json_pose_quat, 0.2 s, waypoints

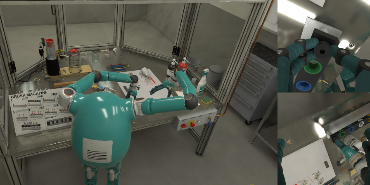R 244 -380 343, 4 41 -91, -20 90 39, 126, tips 0 -75 146, 12 74 147, -12 74 147. L 393 -177 126, -1 0 -100, -66 -75 0, 15, tips 0 16 144, 12 -16 145, -12 -16 146. Base. Camera -1133 -165 1334, 81 -3 -58, 4 -99 11
{"right": {"position": [0.244, -0.380, 0.343], "rotation": [0.042, -0.094, 0.973, 0.206], "gripper": 0.126, "thumb": [0.000, -0.075, 0.146], "index": [0.012, 0.074, 0.147], "middle": [-0.012, 0.074, 0.147]}, "left": {"position": [0.393, -0.177, 0.126], "rotation": [0.001, 0.935, -0.355, -0.003], "gripper": 0.015, "thumb": [0.000, 0.016, 0.144], "index": [0.012, -0.016, 0.145], "middle": [-0.012, -0.016, 0.146]}, "base": [0.000, 0.000, 0.000]}

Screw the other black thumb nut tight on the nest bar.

{"left": {"position": [0.392, -0.176, 0.126], "rotation": [0.000, 0.824, -0.567, -0.003], "gripper": 0.000, "thumb": [0.000, -0.001, 0.136], "index": [0.012, -0.004, 0.141], "middle": [-0.012, -0.002, 0.140]}}
